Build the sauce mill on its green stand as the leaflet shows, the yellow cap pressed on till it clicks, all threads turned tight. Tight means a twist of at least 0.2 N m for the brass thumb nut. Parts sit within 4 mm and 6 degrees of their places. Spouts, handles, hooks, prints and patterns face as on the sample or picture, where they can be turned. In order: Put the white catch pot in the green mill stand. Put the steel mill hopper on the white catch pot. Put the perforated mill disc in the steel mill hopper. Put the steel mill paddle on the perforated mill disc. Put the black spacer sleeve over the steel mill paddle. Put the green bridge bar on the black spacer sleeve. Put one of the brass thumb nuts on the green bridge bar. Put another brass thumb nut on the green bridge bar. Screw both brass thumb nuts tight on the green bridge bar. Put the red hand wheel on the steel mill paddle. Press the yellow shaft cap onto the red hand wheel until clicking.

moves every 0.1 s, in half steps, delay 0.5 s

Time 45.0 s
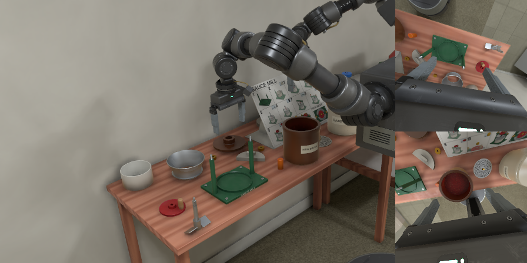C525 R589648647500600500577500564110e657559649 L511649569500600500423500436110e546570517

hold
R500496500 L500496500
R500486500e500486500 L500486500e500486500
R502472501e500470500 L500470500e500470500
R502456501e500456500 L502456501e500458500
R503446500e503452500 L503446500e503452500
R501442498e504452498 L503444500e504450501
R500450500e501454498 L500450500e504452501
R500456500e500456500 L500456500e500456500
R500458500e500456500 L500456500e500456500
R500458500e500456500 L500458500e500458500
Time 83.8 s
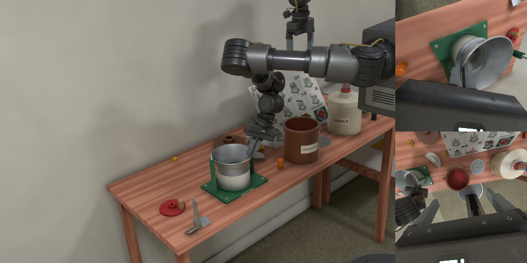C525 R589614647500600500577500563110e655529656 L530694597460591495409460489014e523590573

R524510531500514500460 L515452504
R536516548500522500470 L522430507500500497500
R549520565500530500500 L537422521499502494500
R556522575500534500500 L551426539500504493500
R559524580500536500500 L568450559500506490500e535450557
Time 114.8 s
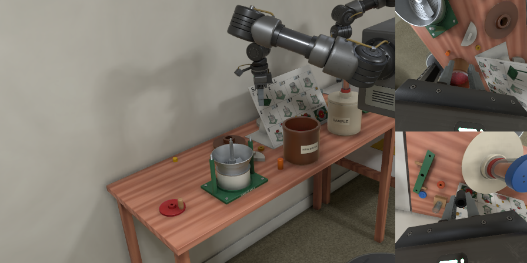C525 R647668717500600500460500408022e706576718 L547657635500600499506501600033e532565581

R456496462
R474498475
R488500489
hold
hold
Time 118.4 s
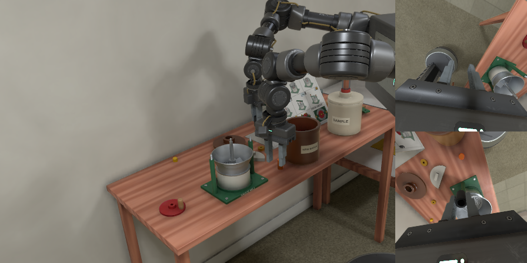C525 R540667614500600500541500409022e569576663 L542657517500600500428500570033e573565469

R481494488
R462490474500502500500
R446484462
R430478447500502500500
R418476440502502501500
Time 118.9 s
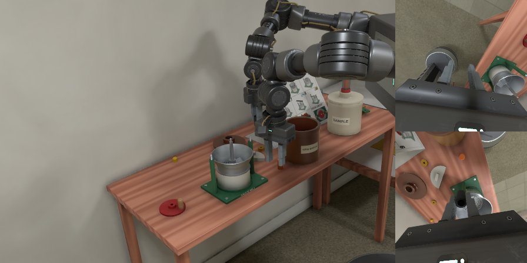C525 R540667614500600500541500409022e570576663 L542658517500600500429500570033e573566470

R414482437502504501500
R421492442
R441510458499502502500
R465526476499502502500
R486530492
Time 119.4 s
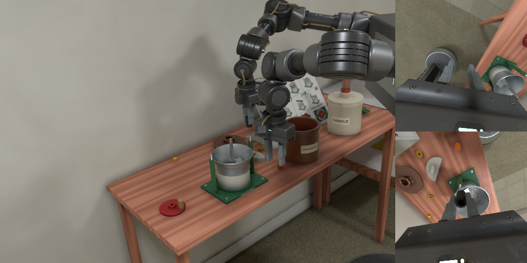C525 R529664607501600500540500408022e567575651 L542657518500600500429500570033e573566470

R496522499
hold
hold
hold
hold
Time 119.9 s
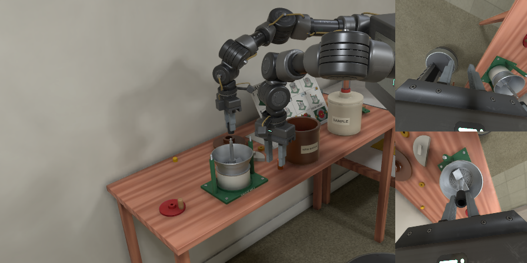C525 R513664595501600500538500407022e565581625 L542658517500600500429500570033e573566470

hold
hold
hold
R502502501
R502504501
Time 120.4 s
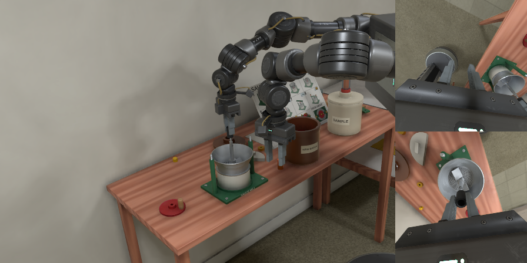C525 R512667594500600500538500407022e565583624 L542657517500600500429500570033e573566470

R502506501
R502506501
R502508501
R502508501
R500510500
R500512500
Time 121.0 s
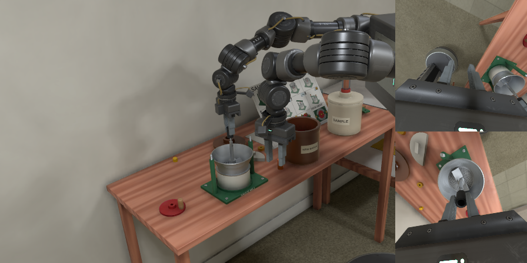C525 R512667595500600500538500407022e565583625 L542658517500600500429500570033e573566469

R500512500
R500510500
R500510500
R500510500
R500510500
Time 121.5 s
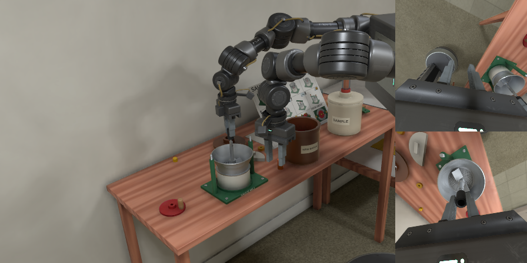C525 R512669595500600500538500407022e565584625 L542657517500600500429500570033e573566469

R500512500
R502512501
R502512501
R502510501
R500512500
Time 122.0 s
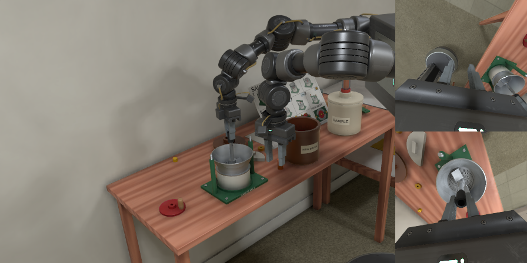C525 R512672595500600500538500407022e564586625 L542657517500600500429500570033e573566469

R500510500
R500510500
R500510500
R500512500
R500510500
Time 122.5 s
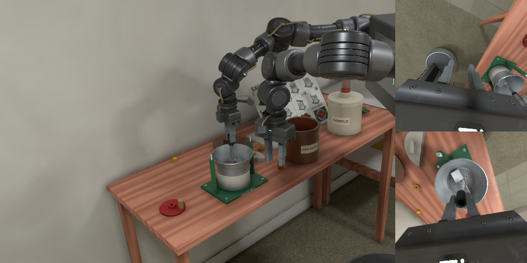C525 R512675595500600500538500407022e564588625 L542658517500600500429500570033e573566469

hold
hold
hold
R503506500
R503516500
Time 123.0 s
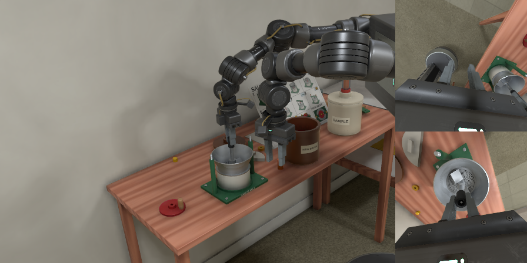C525 R512678595500600500538500407022e564590624 L542658517500600500429500570033e573566469

R500534500
R500546500
R501550498
R501542498
R500528500
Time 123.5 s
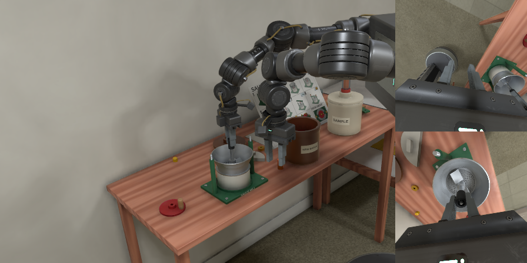C525 R513680595500600500538500407022e564591624 L542657517500600500429500570033e573566469

R500516500
hold
hold
hold
R500500500500500500520
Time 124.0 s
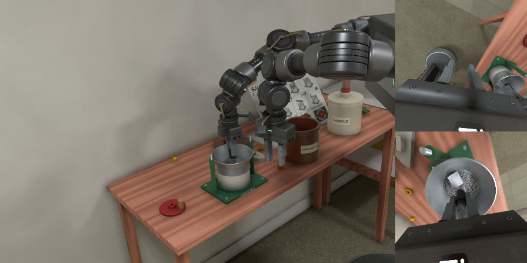C525 R513690595500600500538500407022e564598623 L542658517500600500429500570033e573566469

hold
hold
hold
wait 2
R500494500
R500484500
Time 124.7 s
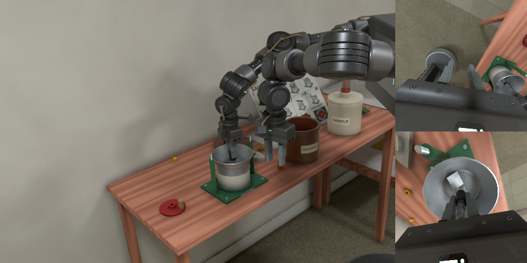C525 R513692595500600500538500407026e564600622 L542657517500600500429500570033e573566469

R500462500500502500500
R502440501500504500500
R502416501500506500500
R502398501500506500500
R502390507501508498500
R509390517501510498500
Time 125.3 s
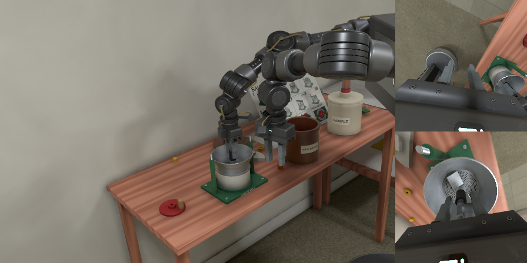C525 R512690595500600500538500407042e564599622 L542658517500600500429500570033e573566469

R520414540500512500500e510422556
R533454573500516500500e511438598
R542500597498518499500
R544528601498516499500
R540540593500514500500
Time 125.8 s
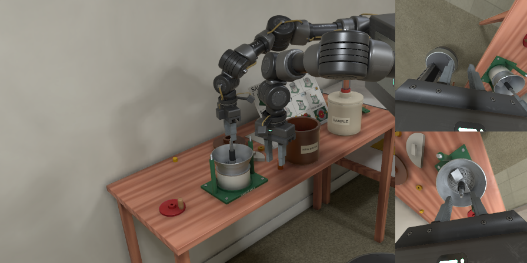C525 R513669595500600500533500406042e565584625 L542657517500600500429500570033e573566469

R535540579501512498500
R528530559501510498500
R521520539
R511510521500504500500
hold
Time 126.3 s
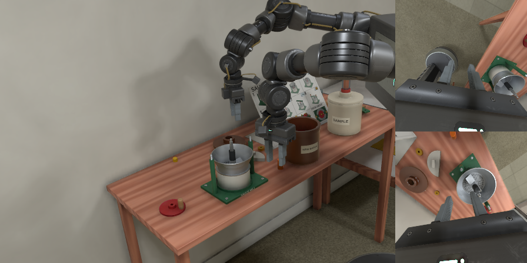C525 R519659610500600500522500402042e567573649 L542657517500600500429500570033e573566469

hold
hold
hold
R500500500
B499500493
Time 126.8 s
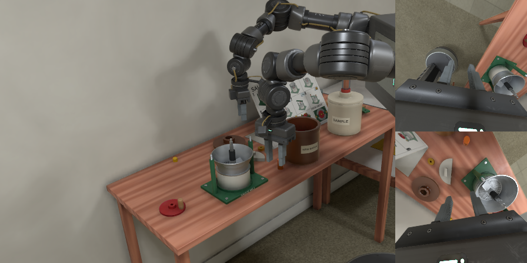C525 R527667627500600500513500401042e570577665 L542657517500600500429500570033e573566469

B498500481
L500500503 B497500466
R504500505 L501498506 B496500453
R502500507 B495500442
L501498506 B494500433
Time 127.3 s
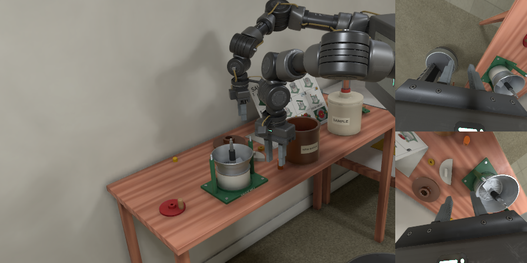C525 R527667627500600500513500401042e570577665 L542658517500600500429500570033e573566469

R502500504 B494500427
B494501422
B493501422
B493501424
B494500430
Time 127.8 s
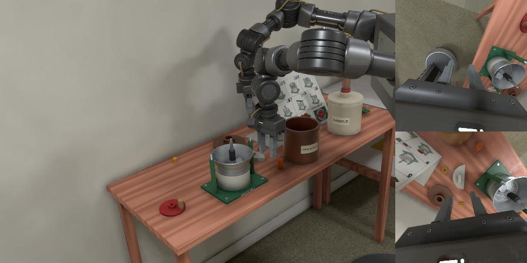C525 R537667645500600500500500400042e585577678 L538658535500600500438500579033e563566483

B495500437
B495500446
R498498496 B496500457
R498498496 L500500497 B497500471
B499500485
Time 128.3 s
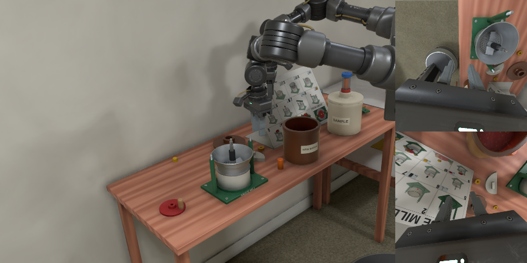C525 R566668680500600500472500404042e621577698 L537658573500600500462500593033e546566517

R495500496 L498500493
hold
hold
hold
hold
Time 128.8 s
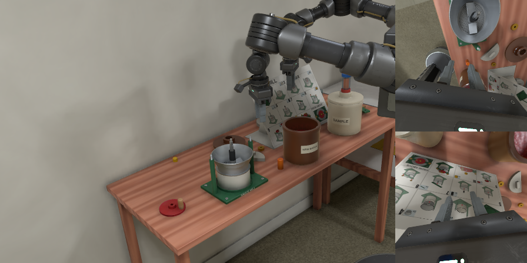C525 R590667697500600500455500410042e647577705 L542657598500600500480500598033e541566541

hold
hold
hold
R509502504500502500516
R523506513500504500500
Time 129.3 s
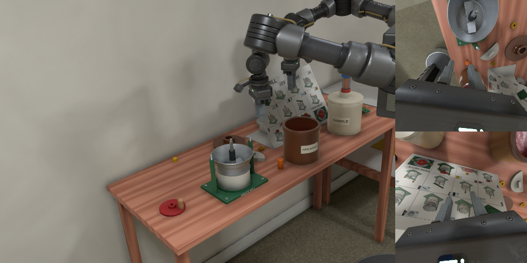C525 R590667697500600500455500411042e648577705 L542658598500600500480500598033e541566541

R544514528500510500500
R563522540500514500500
R581528552500518500500
R593530556500520500500
R600532561500522500500
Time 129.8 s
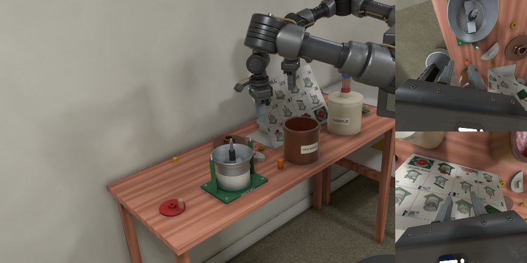C525 R591668697500600500454500411042e648577705 L542658598500600500480500598033e541566541

R598532559500522500500
R598532559500522500500e592518535
R595532560500522500500e589514528
R595532560500522500500
R596532558500522500500
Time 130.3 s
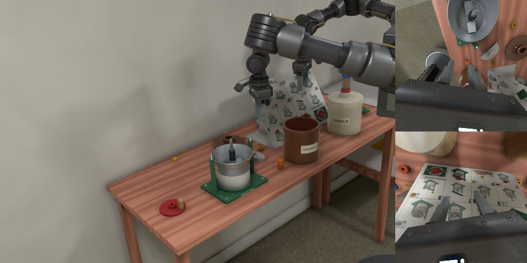C525 R607673708500600500443500418058e663581715 L542657598500600500480500598033e541566541

R598532559500522500500
R597532561500522500500
R597534561500522500500
R595538560500522500500
R592546557501524498500
